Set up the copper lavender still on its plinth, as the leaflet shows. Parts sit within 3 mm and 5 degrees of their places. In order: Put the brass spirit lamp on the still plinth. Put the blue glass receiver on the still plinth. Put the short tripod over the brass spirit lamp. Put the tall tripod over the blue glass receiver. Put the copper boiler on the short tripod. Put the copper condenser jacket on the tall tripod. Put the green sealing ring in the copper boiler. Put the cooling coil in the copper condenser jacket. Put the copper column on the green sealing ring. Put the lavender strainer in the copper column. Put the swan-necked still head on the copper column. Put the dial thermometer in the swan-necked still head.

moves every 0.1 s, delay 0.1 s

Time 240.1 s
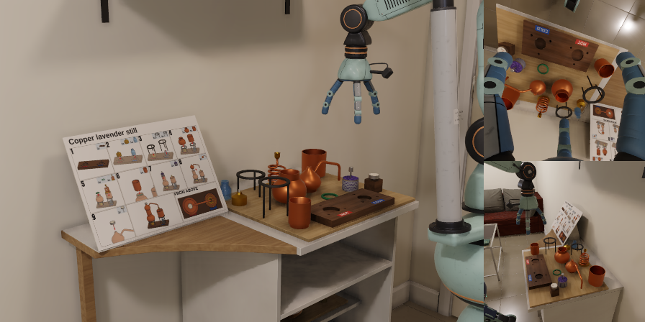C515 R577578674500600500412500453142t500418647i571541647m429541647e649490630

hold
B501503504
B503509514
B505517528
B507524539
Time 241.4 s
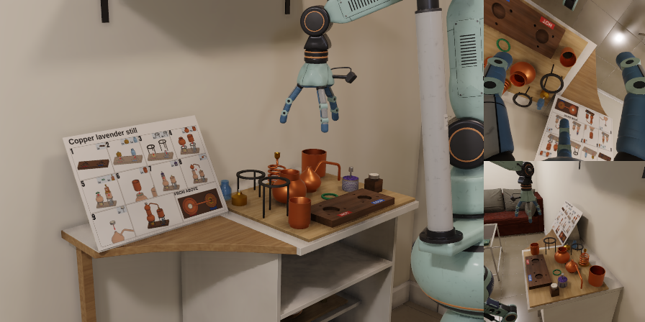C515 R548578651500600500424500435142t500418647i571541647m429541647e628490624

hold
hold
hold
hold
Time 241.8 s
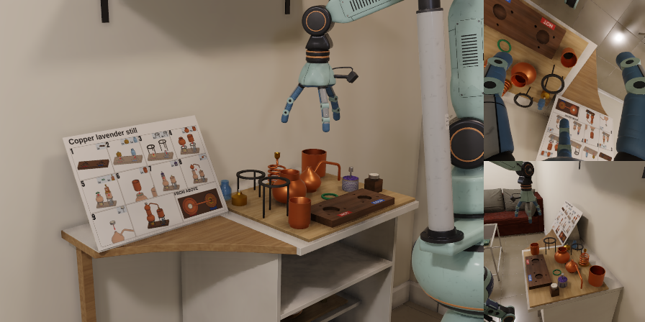C515 R549578651500600500424500435142t500418647i571541647m429541647e628490624

hold
R495496505500502500500t500512500i490494500m510494500
R488495510500504500500
R478503518500507501500t500511499i491495499m509495499
R471514524501510501500t500507499i491495499m509495499
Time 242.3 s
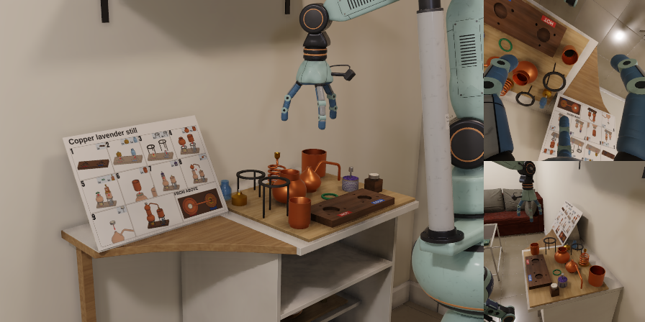C515 R545577654500600500421500438126t500429647i561535647m439535647e622490626

R468522527501513501500t500506500i490495500m510495500
R468525527501515501500t500505500i490494500m510494500
R469527526501517502500t500506500i489494500m511494500
R472527524500517502500t500507500i490494500m510494500
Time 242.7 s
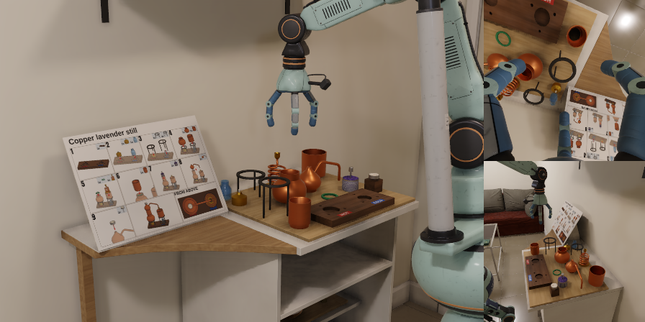C515 R532586666499600501410500456104t500437647i551529647m449529647e606496633

R473527523500517502500t500508500i490494500m510494500
R474527522501517502500t500508500i490494500m510494500
R474528521501518502500t500509500i490494500m510494500
R475528521500518502500t500509500i490494500m510494500
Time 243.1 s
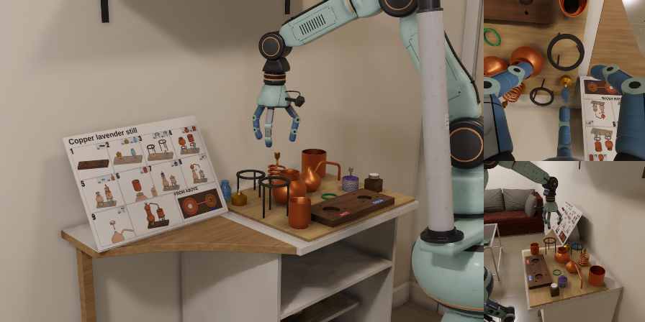C515 R520599677497600502402498481079t500446647i539522647m461522647e593503641

R475530521500517502500t500510500i496497500m504497500
R475532521501517502500t500512500i496497500m504497500
R475535520501517502500t500512500i497498500m503498500
R476537520500516502500t500503500i493497499m507497499
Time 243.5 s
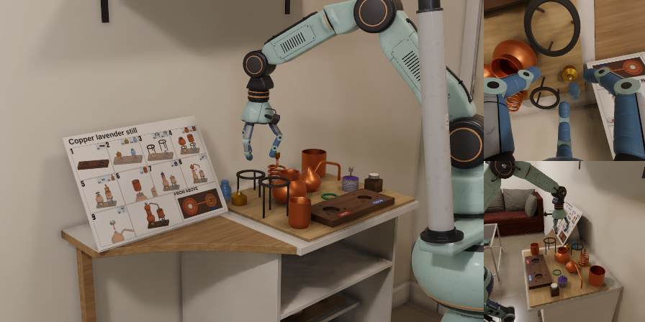C515 R509612686496600503400496507060t500459647i532518647m468518647e580515648

R478538519500514502500t500513497i480489493m520489493
R481538516500512502500t500505499i494497499m506497499
R488532509501509502500t500502500i505503501m495503501
R494523504501505501500
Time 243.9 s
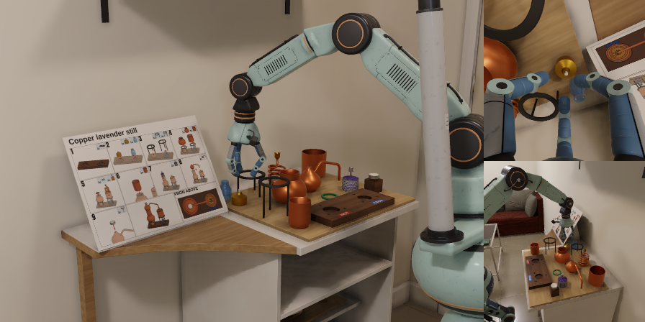C515 R501629694495600503404494527035t500469645i520511644m480512644e571527654

R498512501500502501500
hold
hold
R500500500
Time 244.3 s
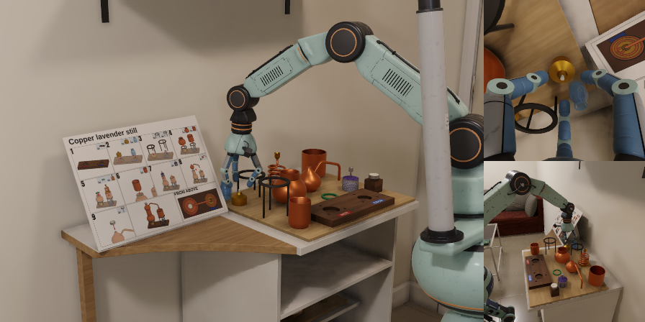C515 R500633695494600503405493530051t500467646i529517646m471517646e570529655

R500502500
R501508500
R502514500
R502518500
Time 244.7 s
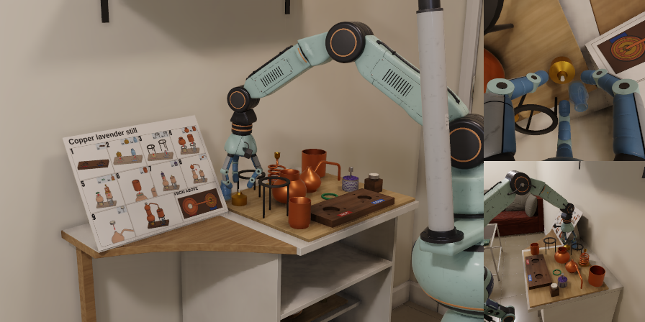C515 R500636695494600503405493530052t500467646i529517646m471517646e569530655

R501520500
R500517500t500503499i495497499m505497499
R500512499t500499500i500500501m500500501
R500506500t500503500i496498499m504498499
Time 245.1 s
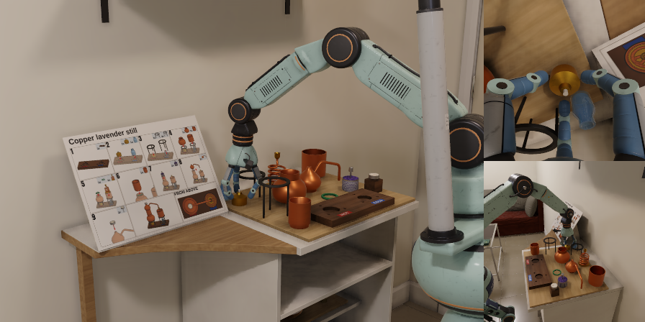C515 R500643695494600503405493530048t500468646i528516646m472516646e568533656

Rt500499501i502501501m498501501
hold
Rt500504501i497498501m503498501
hold
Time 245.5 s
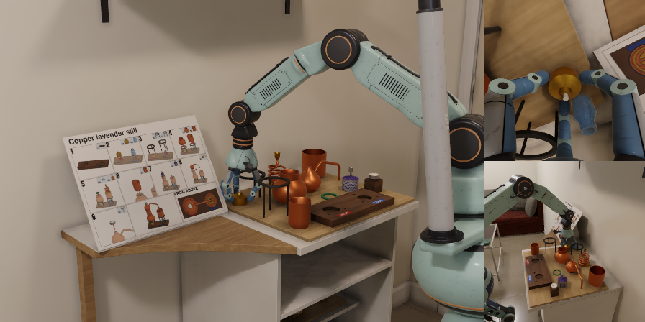C515 R500644695494600503405493530048t500468647i528516647m472516647e567533657

Rt500505500i495497500m505497500
Rt500502499i497498499m502499499
Rt500505498i493496497m506497497
Rt500508497i489494496m510494496
Rt500510497i488493495m511494496
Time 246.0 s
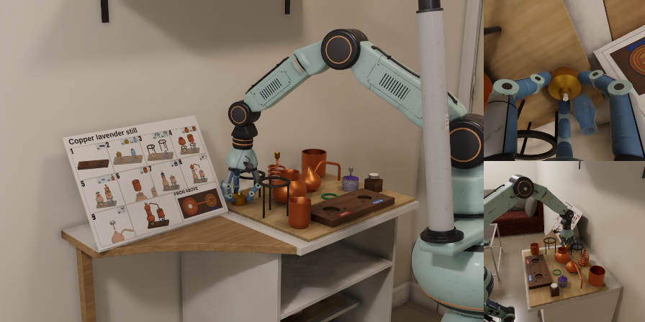C515 R500644695494600503405493530042t500471647i525515647m475514646e567533657

hold
Rt500509497
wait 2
R500489500
R502477499
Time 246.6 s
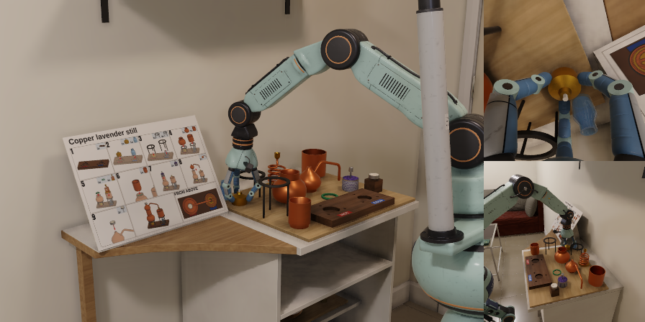C515 R500644695494600503405493530041t500472647i525515647m476514646e568532656

R506465497
R511458495
R519456492
R528458489
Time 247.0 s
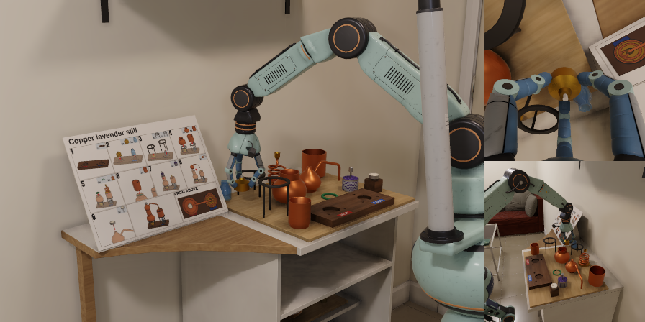C515 R504628693494600504405493530041t500472647i525515647m476514646e576521652

R535465486
R540472484
R544480482
R547487481i490492496
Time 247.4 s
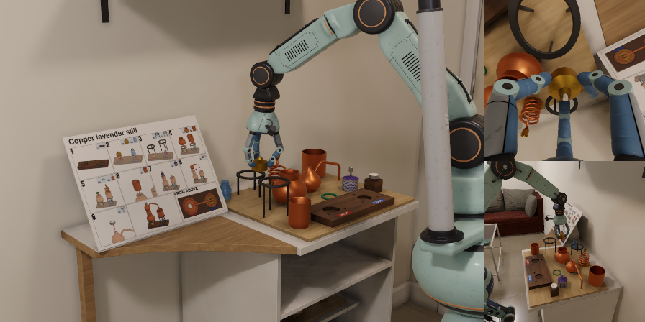C515 R520613686493600504405492530041t500472647i525515647m476514646e591505644

R548494480
R548500480
R548507480
R547513481
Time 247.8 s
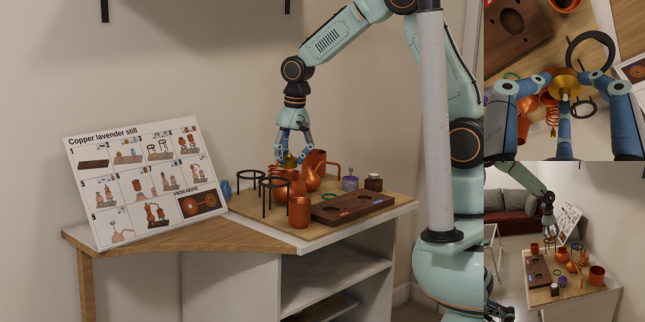C515 R541612677493600504405492530041t500472647i525514647m476514646e606496637

R544521482
R540527484
R532534487
R523538490
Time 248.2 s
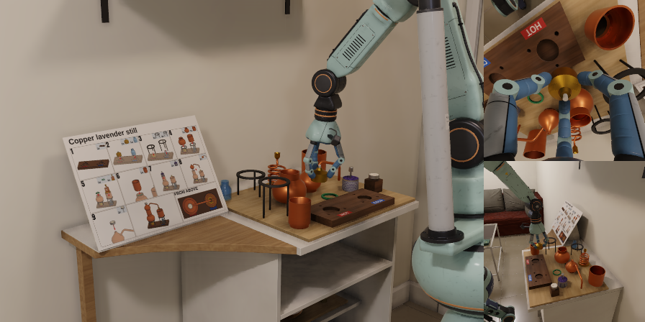C515 R559622669493600504405492530041t500472647i525514647m476514646e611495635

R515534494
R507526497
R502514499
hold
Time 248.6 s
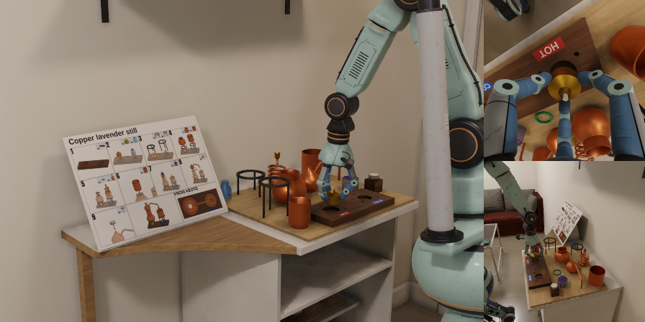C515 R564636666494600503405493530041t500472647i525514647m476514646e605498640

hold
hold
R499503501500500499500
R499507501
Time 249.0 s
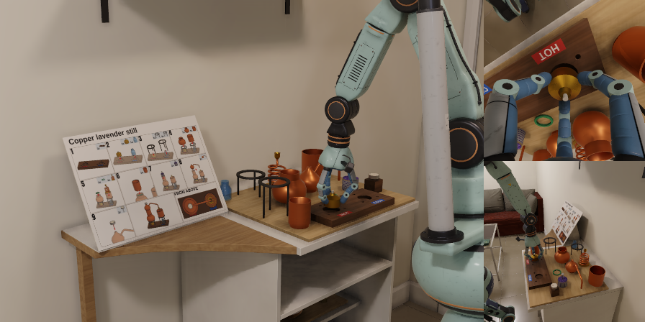C515 R564636666494600503405493530041t500472647i525514647m476514646e604498640

R499509501
R500508500m509494497
R500506500
R500506500
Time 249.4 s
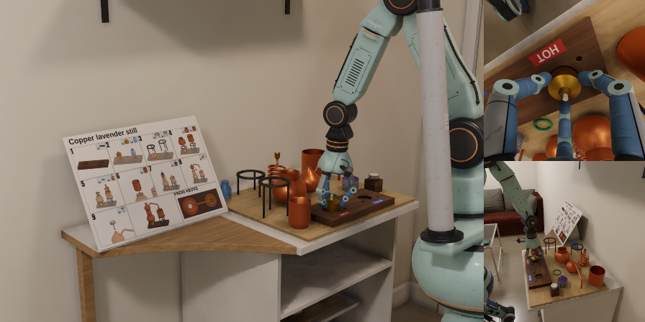C515 R564640667495600503405494530041t500472647i525514647m476514646e601500642

R500504500
hold
hold
R500500500
R500501500t500507498i492495497m507495498
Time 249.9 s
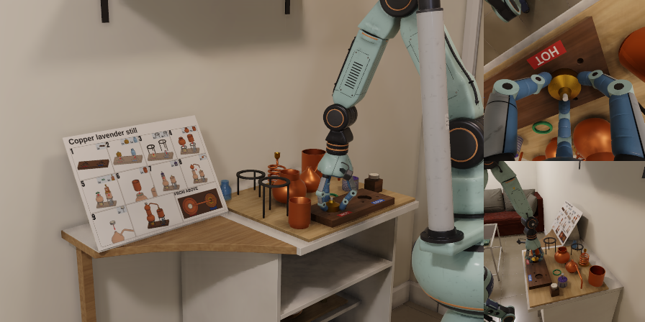C515 R564641667495600503405494530041t500472647i525514647m476514646e600501643

Rt500502499i497498499m502498499
Rt500499500i501500500m499500500
Rt500496500i503501500m497502500
Rt500495500i504502500m496502500
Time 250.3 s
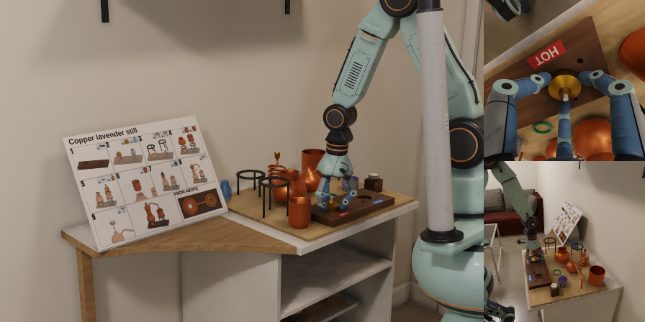C515 R564641667495600503405494530044t500470646i527515647m474515647e600501643

Rt500494500i504502500m495503500
Rt500494500m497502500
Ri501501500
hold
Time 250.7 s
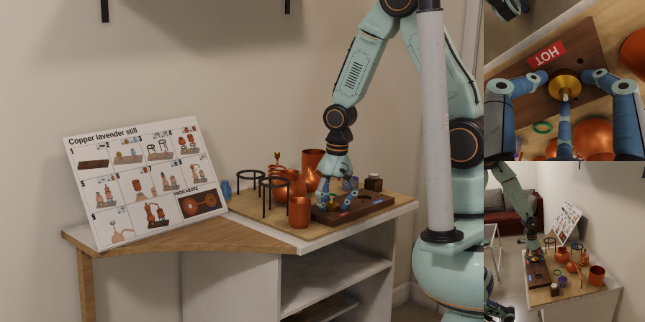C515 R564641667495600503405494530054t500464646i530517647m470517647e600501643

Rt500498501
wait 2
R500491500
R500479501t500503501i497498500m503498500
R500467506499501500500t500504499i495497499m505497499
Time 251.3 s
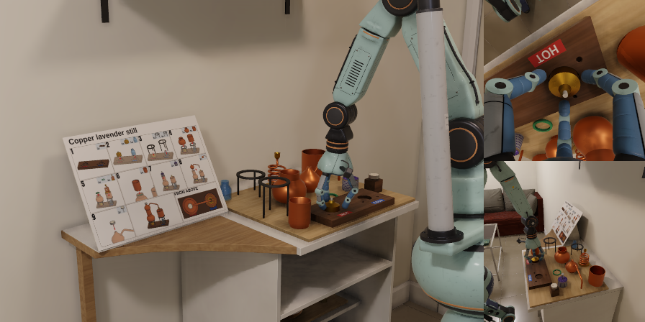C515 R564637667495600503405494530054t500464647i530517647m471517647e604498640

R499462514498502499500t500508498i491494497m509495497
R495468528498503499500t500503499i498499499m502499499
R491476541498505499500t500505499i496498499m504498499
R488484547498506499500t500499501i503502502m496502502
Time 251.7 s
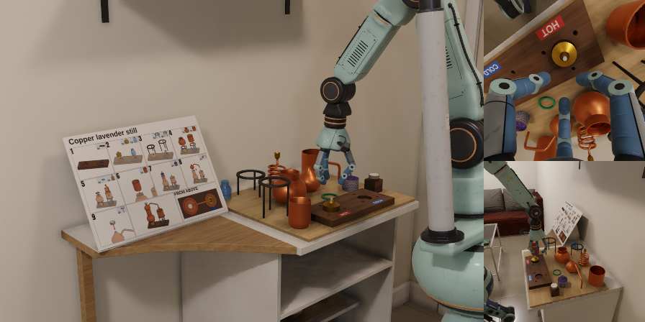C515 R562622678496600501406496535041t500470646i524514645m476514645e610496639

R485489549498506499500
R480493546498507499500i503502501
R475495545499507499500
R470498542499507499500
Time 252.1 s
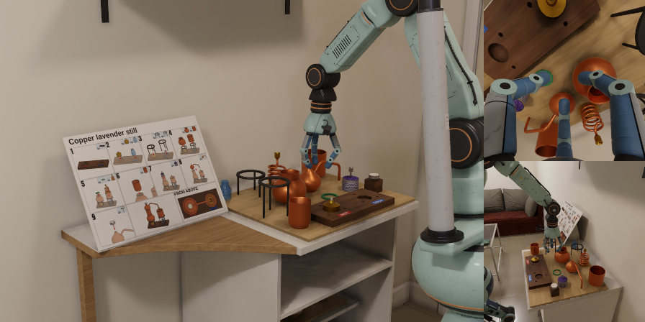C515 R555619699497600497410499544045t500469647i526515647m473515647e603502649

R464500538499508500500
R460502530499508500500
R456503524499508499500
R452505517498508499500
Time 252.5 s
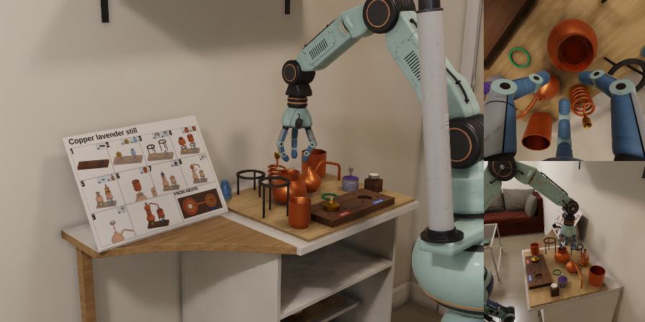C515 R537619714498600495417501555046t500469647i527516647m473515647e591515661

R450507509498507500500
R449508501499507500500
R450509496499507500500
R450510490499507500500
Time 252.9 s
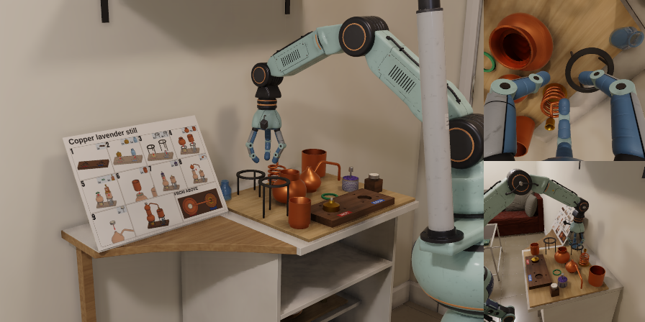C515 R515622716499600492423504564046t500469647i527516647m473515647e577530666

R451510485499506499500
R454510482498505499500
R458512481498504500500
R469512484499503501500
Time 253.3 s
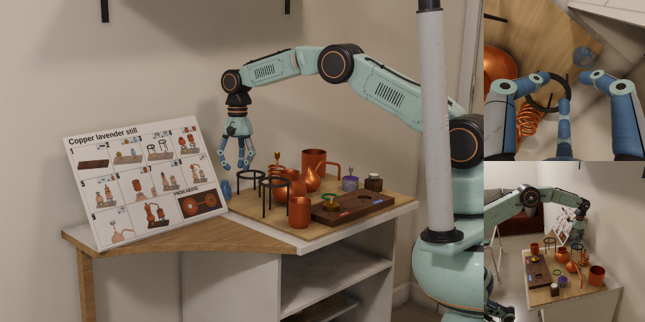C515 R495627708500599489429508570046t500469647i527516647m473515647e564548665

R480510488500502500500
R490506493500501500500
hold
hold
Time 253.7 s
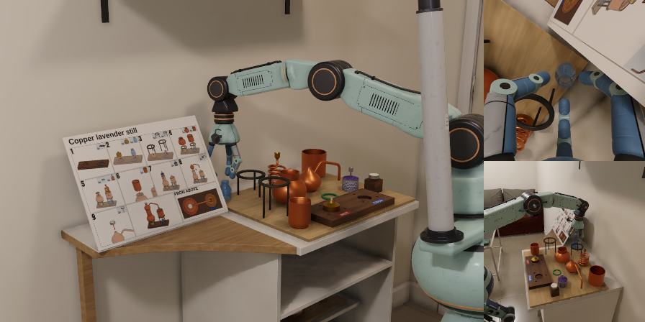C515 R490630705500599489430508571046t500469647i527516647m473515647e561554664

hold
hold
R500508501
R501517501
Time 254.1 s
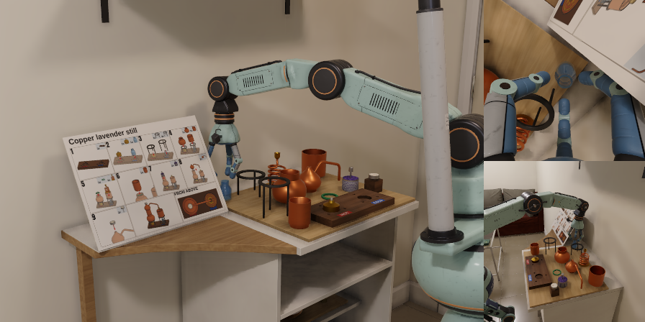C515 R490631705500599489430508571046t500469647i527516647m473515647e561554664

R500523500
R500524500m501500500
R500520500
R500514500
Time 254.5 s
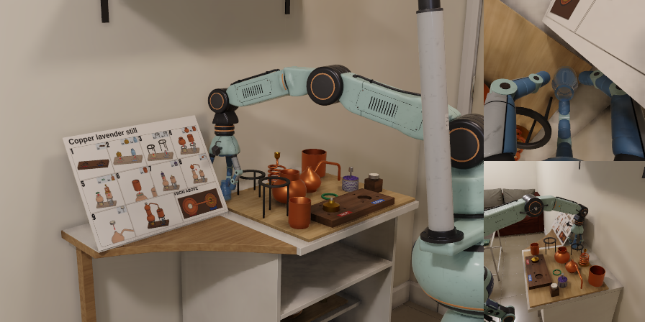C515 R490641705500599489430508571046t500469647i527516647m474515647e560558665

R500507500
hold
hold
Rt500505500i496497500m505497500
hold
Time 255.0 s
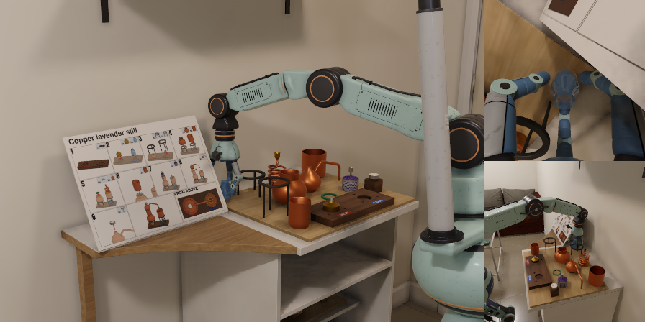C515 R490643705500599489430508571045t500469647i527515647m474515647e560559665

Rt500505500i496497500m505497500
Rt500505500i496498500m504497500
Rt500502499i497499499m503498498
Rt500505498i493496497m507496497
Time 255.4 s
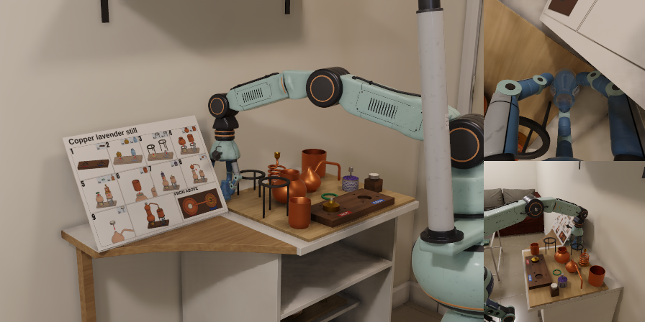C515 R490643705500599489430508571036t500474647i523513647m478513647e560559665

Rt500508496i489494495m511493494
Ri489494495m512493495
hold
hold
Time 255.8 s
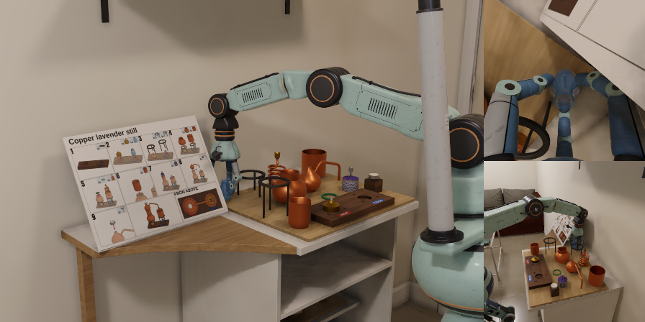C515 R490643705500599489430508571034t500475646i522513646m479512646e560559665

R501490500
R502478501m511494495
R507467504
R512460508
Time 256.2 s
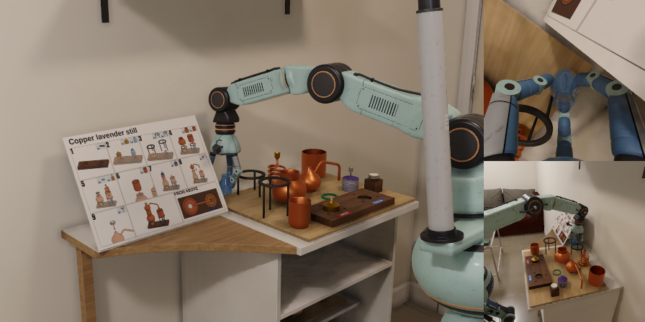C515 R491634706500599489430508571034t500475646i522513646m479512646e562554665

R519456510
R524458512
R529460512
R533462513
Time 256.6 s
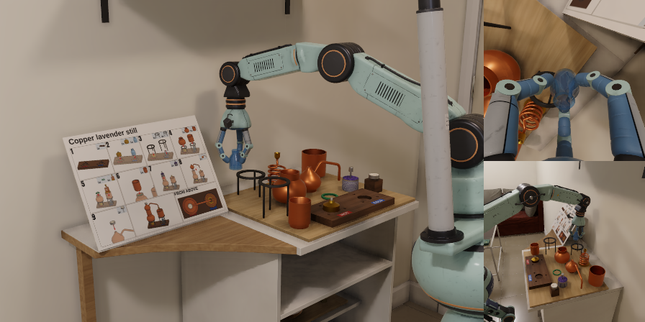C515 R501616711500599489430507571034t500475646i522513646m479512646e570539665

R536465512
R537468510
R539470509
R542472507
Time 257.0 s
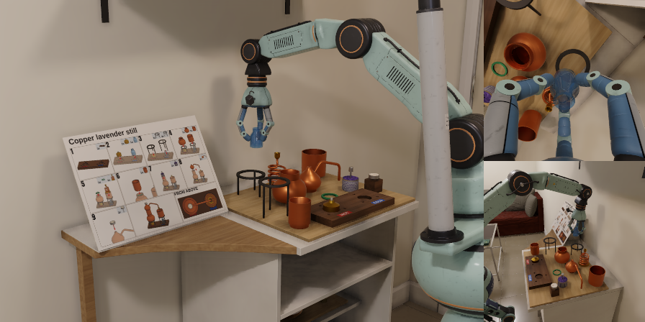C515 R518601715499599489430507571034t500475646i522513646m479512646e582524664

R544475505
R545477503
R546480500
R548482497
